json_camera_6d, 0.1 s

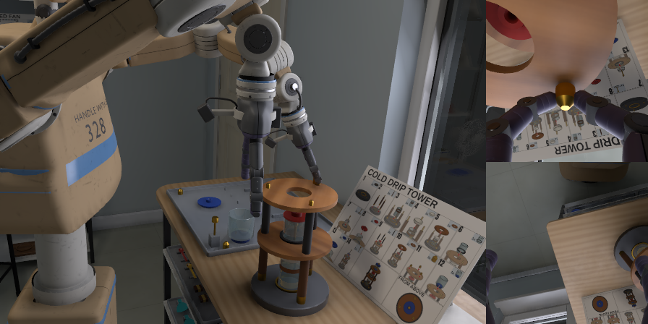R 12 42 731, -5 94 33, -10 -33 94, 126, tips 0 -74 146, 0 74 147. L 182 35 1116, 38 88 29, -1 -31 95, 13, tips 0 13 145, 0 -16 145. Base. Camera 687, 5 -94 -33
{"right": {"position": [0.012, 0.042, 0.731], "rotation": [-0.994, -0.013, -0.109, -0.099, -0.329, 0.939], "gripper": 0.126, "thumb": [0.000, -0.074, 0.146], "index": [0.000, 0.074, 0.147]}, "left": {"position": [0.182, 0.035, 1.116], "rotation": [-0.926, 0.360, 0.112, -0.007, -0.314, 0.949], "gripper": 0.013, "thumb": [0.000, 0.013, 0.145], "index": [0.000, -0.016, 0.145]}, "base": [0.000, 0.000, 0.000]}

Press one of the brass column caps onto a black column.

{"right": {"position": [0.012, 0.042, 0.731], "rotation": [-0.994, -0.014, -0.109, -0.099, -0.329, 0.939], "gripper": 0.126, "thumb": [0.000, -0.074, 0.146], "index": [0.000, 0.074, 0.147]}, "left": {"position": [0.181, 0.041, 1.118], "rotation": [-0.926, 0.360, 0.112, -0.007, -0.314, 0.949], "gripper": 0.000, "thumb": [0.000, -0.011, 0.131], "index": [0.000, 0.020, 0.124]}, "base": [0.000, 0.000, 0.000]}
